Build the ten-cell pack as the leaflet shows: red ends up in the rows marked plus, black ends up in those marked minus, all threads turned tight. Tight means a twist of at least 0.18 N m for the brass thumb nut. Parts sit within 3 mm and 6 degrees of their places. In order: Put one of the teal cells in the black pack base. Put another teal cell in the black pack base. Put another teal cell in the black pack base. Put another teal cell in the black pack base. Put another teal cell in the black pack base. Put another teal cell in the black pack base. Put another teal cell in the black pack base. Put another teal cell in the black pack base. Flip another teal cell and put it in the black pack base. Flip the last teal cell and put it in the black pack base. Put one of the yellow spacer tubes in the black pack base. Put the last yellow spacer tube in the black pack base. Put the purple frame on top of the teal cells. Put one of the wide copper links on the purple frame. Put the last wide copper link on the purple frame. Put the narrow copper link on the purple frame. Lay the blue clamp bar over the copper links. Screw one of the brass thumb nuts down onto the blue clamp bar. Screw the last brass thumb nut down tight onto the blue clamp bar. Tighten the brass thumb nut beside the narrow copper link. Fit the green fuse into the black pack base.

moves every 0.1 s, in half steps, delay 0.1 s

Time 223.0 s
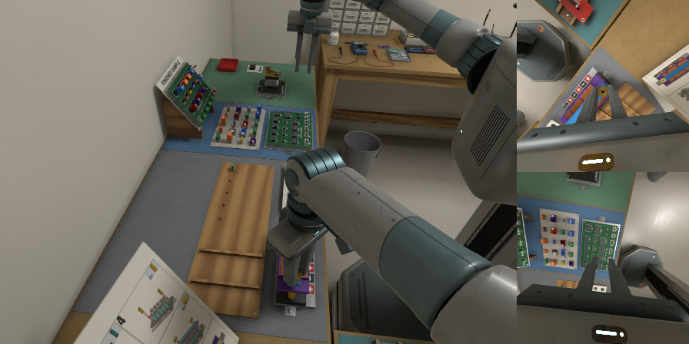C542 R539613500499600500600500490028e604564553 L523644333500600499421500439024e568563263

L500496500500640500500
L500496500500640500500
L500496500500640500500e497504501
L500496500500640500500
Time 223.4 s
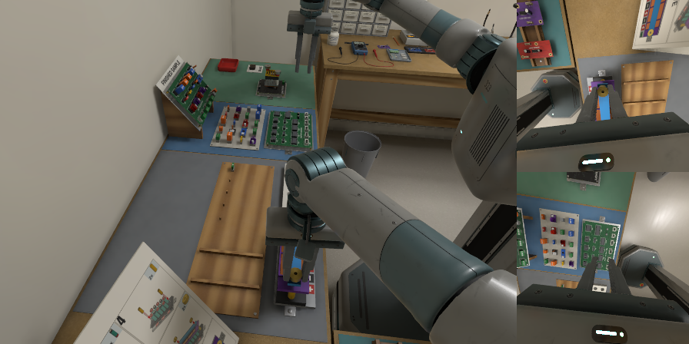C542 R539613500499600500600500490028e604564553 L523644333500600500403500522024e568564262

L500496500500640500500
L500496500500642500500e496504503
L500496500500642500500
L500496500500642500500
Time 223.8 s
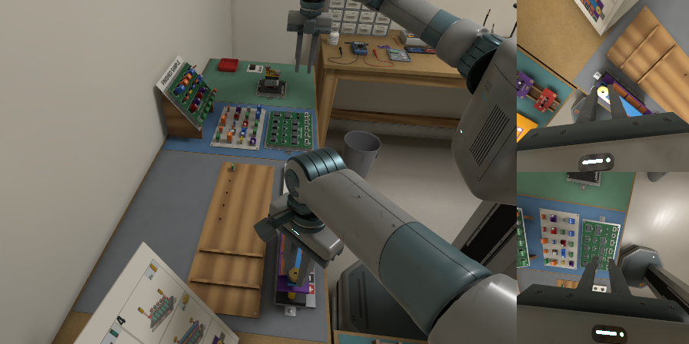C542 R539613500499600500600500490028e604564553 L523644333500600500439500579024e568565262

L500496500500640500500e496500503
L500496500500640500500
L500496500500640500500
L500496500500640500500e497502501
